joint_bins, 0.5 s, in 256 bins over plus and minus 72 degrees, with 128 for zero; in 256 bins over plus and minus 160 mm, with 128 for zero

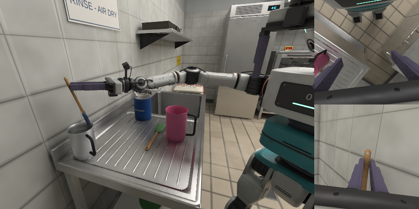R joints 98 48 -103 54 -51 -10 -30, 828 -450 331, 100 0 9, 0 -100 0, 16. L joints 154 2 -105 74 -26 100 -111, 302 -39 383, 0 0 -100, 0 100 0, 128. Torso joints 365. Camera 777 150 459, -41 -83 -37, -90 44 -1

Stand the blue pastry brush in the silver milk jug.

139 112 93 118 187 104 98 0 128 128 128 128 128 128 128 255 128
